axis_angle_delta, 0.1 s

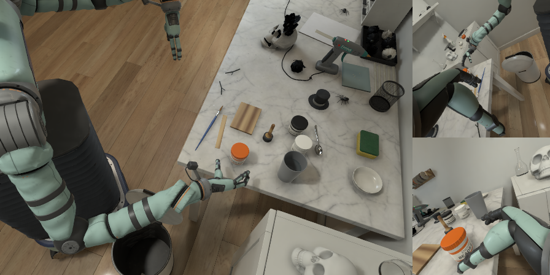R 553 -398 809, 72 60 -34, 64 -76 0, 81, tips 13 -10 103, 18 89 104, 3 90 105. L 538 41 939, 0 0 -100, 14 99 0, 81, tips 13 10 103, 18 -89 104, 3 -90 105. Camera 255 -693 1593, 29 46 -84, 90 -44 7

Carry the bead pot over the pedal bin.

right position: 1.9 1.5 -1.4; rotation: 0.78 0.39 0.49 0.1; gripper: 7.6; thumb: 0.0 0.5 0.1; index: 0.0 -0.5 0.1; middle: 0.0 -0.5 0.0
left position: 0.0 0.0 0.0
